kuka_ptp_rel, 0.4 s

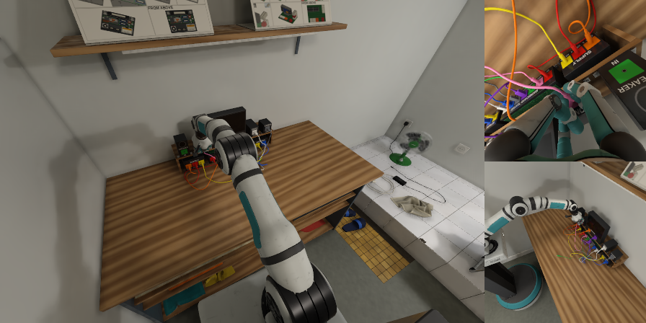R joints -2 58 54 -1 45 3, 868 22 153, 39 0 -92, 92 -1 39, 23, tips 0 28 100, 9 -4 147, 12 9 145, -11 10 146, -8 -5 146. Torso joints 683. Base. Camera 18 153 835, 67 -30 -68, -41 -91 0

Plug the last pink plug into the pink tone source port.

PTP_REL {A1 0.02, A2 0.51, A3 -0.91, A4 0.01, A5 0.41, A6 -0.03}
GRIP(6.9)
SET_index({index_x 0.8, index_y -0.5, index_z 1.5})
SET_little({little_x -7.3, little_y 3.1, little_z 5.8})
